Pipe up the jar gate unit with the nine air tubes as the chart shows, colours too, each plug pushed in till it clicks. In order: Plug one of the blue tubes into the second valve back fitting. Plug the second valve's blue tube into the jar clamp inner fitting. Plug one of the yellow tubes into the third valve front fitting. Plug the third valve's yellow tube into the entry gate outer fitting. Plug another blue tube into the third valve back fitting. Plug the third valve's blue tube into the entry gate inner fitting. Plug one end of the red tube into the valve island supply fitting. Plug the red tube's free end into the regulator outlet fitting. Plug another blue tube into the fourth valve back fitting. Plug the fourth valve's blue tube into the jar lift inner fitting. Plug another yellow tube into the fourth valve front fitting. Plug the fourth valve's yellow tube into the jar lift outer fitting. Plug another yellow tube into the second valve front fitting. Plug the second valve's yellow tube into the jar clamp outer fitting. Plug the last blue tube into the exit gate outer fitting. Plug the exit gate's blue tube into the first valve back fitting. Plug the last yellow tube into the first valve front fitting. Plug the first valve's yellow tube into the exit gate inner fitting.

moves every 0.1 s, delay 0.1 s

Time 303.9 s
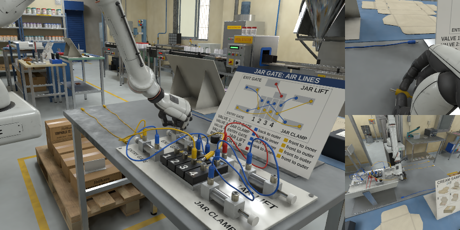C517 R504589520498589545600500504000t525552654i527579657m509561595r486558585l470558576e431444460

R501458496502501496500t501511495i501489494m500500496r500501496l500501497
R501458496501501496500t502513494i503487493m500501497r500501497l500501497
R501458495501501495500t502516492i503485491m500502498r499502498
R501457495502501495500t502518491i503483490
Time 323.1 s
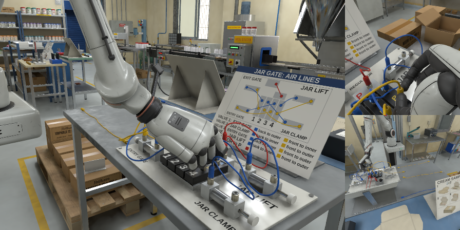C517 R520573413531581550584502445000t525552655i526579657m509564589r486561579l469560572e425432409

R499500502
hold
hold
hold
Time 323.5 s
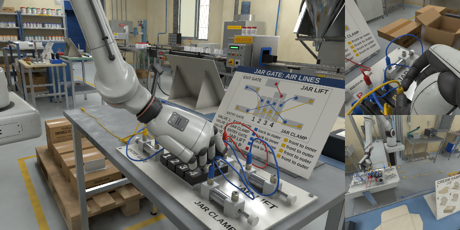C517 R520574414531581550584502445000t525552655i526579657m509564589r486561579l469560572e425432409

hold
hold
hold
R500499499
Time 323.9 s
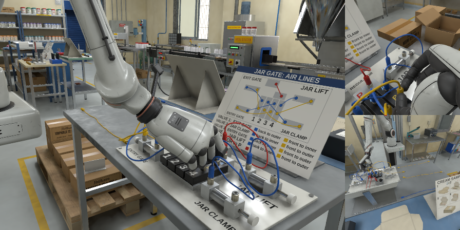C517 R519574414531581550584502445000t525552655i526579657m509564589r486561579l469560572e425432409

hold
R499501499
R499502500
R499502500
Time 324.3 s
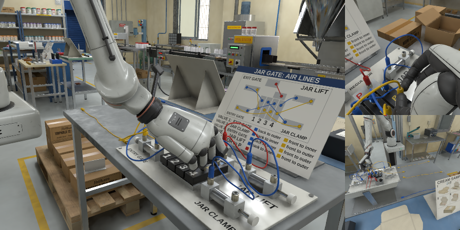C517 R520574413530581550584502445000t525552655i526579657m509564589r486561579l469560572e425432409

R499501501t501511495i502489494
hold
hold
R499500500
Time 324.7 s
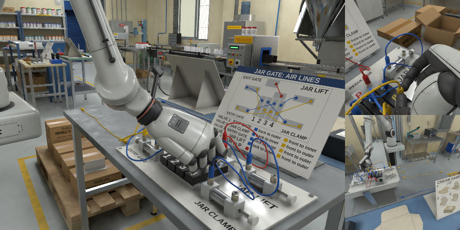C517 R520575413531581550584502445000t525552655i526579657m509564589r486561579l469560572e426432409

hold
hold
hold
R499502501
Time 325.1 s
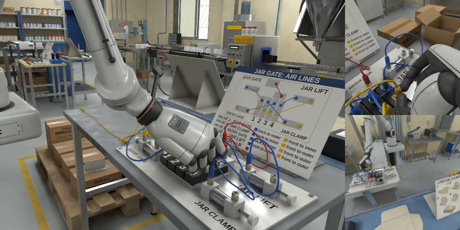C517 R520575413530581550584502445000t525552655i526578656m509564589r486561579l469560572e426432409

R499504501i502490495
R498507501t501512494i502489494
R499508500t501510496i502491496
R499508500t499498502i499502503m499498517r500496515l501496513
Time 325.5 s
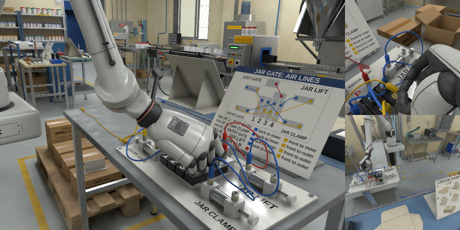C517 R519576413530581550584502445000t525557652i527573654m509564589r486561579l469560572e427433409

R499507500t499501502i499499503
R499506499t499503501i499498501r500498511
Ri501496499m500503506
Rt501505500i501495499
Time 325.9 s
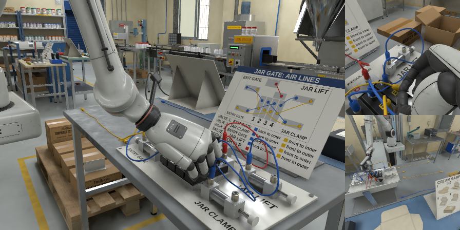C517 R519579414531582548584500445000t524557655i526575657m509559601r486557594l469555585e429435409

Rt500505500
R500500499500500500500
Rt500505500
Rt500502498i500496497
